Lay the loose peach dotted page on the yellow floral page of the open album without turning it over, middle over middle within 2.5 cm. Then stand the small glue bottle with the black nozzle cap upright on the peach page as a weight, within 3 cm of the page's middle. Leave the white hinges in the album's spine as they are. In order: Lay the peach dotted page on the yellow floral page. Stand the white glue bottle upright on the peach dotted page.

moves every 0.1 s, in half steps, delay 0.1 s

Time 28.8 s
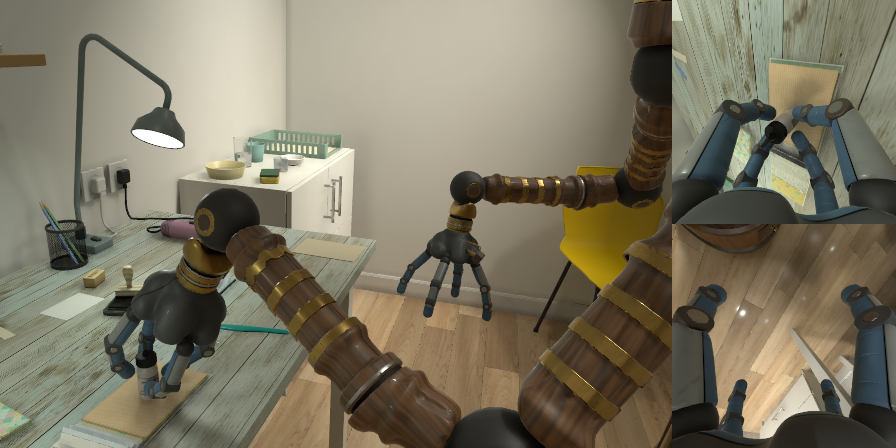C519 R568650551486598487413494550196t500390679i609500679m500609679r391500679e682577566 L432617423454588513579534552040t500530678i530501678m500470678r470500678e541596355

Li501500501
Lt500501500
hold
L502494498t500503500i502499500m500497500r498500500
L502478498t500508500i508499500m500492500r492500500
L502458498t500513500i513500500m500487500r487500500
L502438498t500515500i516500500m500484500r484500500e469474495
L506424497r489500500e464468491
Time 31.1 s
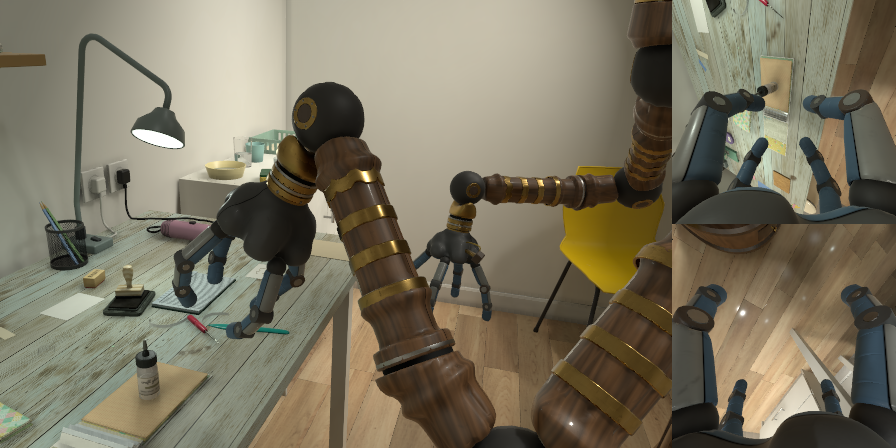C519 R568650551486598487413494550196t500390679i609500679m500609679r391500679e682577566 L463583414454588513579534552080t500550679i550500679m500450679r451500679e541593345

hold
hold
hold
hold
hold
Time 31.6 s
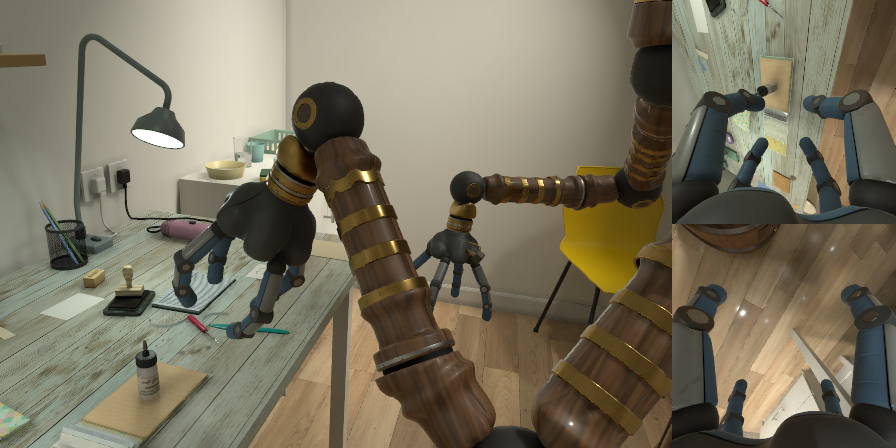C519 R568650551486598487413494550196t500390679i609500679m500609679r391500679e682577566 L463583414454588513579534552080t500550679i550500679m500450679r451500679e541593345

done
